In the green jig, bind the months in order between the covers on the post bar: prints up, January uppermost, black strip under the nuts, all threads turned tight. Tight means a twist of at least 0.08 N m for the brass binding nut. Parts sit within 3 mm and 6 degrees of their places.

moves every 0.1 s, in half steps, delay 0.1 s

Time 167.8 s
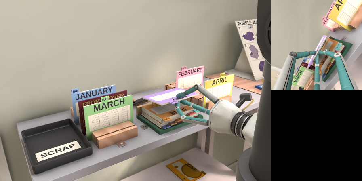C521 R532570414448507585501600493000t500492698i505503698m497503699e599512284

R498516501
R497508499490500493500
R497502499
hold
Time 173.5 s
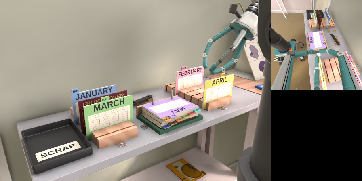C521 R561551434439578483502523597021t500483699i515508699m486509699e661466378

R510490526521466473500
R511494524522466470500
R511496524522466470500
R512498521522468470500
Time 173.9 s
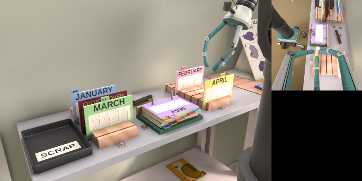C521 R564551439457588482485512598021t500483699i515508699m486509699e657467384

R512500521522468470500
R513502520522468470500
R513506518523468468500
R514510516521468469500
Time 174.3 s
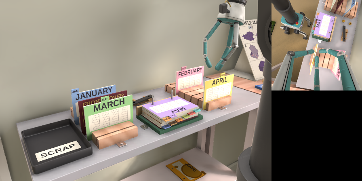C521 R567552443475596487468504595021t500483699i515508699m486509699e652470389

R515512513521470469500
R514512511520472471500
R510510509518478477500
R507506506512484484500
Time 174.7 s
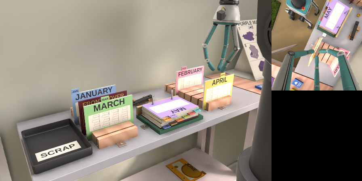C521 R571555447494600496453501588021t500483699i515508699m486509699e647473392

R503502501507492490500
R501500497
hold
hold
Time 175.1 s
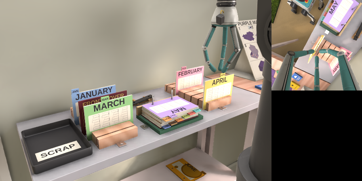C521 R572555448500600500448500585021t500483699i515508699m486509699e645475392

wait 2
R501498497
R503498497
hold
R500496496
hold
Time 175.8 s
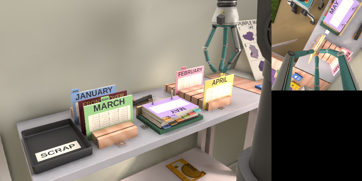C521 R573556447500600500448500586021t500483699i515508699m486509699e645474392

hold
R498508496
R498520496
R497534497
R497540499t500502500i498499500m502499500
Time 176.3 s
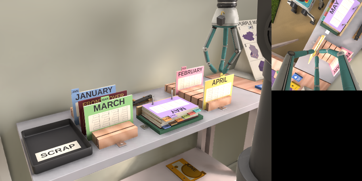C521 R573557447500600500448500586021t500483699i515508699m486509699e645475392

R499538498t500505500i496498500m504498500
R498532496i496498500
R500518496t500505500i496498500m504497500
R498508496t500505500i496498500m503497500
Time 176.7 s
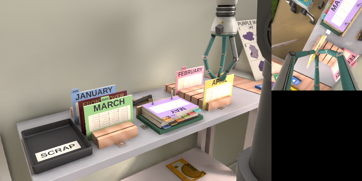C521 R572564447500600500448500586013t500488699i511507699m489507699e644478391

Rt500505500i496498500m504497500
Rt500499500i496497500m504498500
Rt500499500i501499500m504497500
Rm505497500
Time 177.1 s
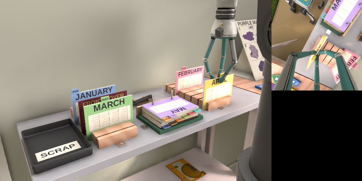C521 R572565447500600500448500586006t500491700i507505700m492505700e643479391

R499486498t500502499i499499499m501499499
R499462498t500509497i489494496m509494496
R499430498t500516494i480489492m517489491
R499398498t500520492i477486489m523486488
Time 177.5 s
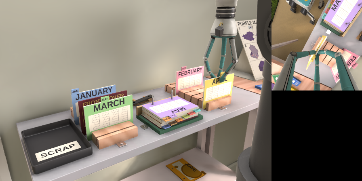C521 R572563447500600500448500586003t500490699i506504699m495504699e644478391

R500378496i477486489
R499366498
R496372495495504504500
R491386495491508510500
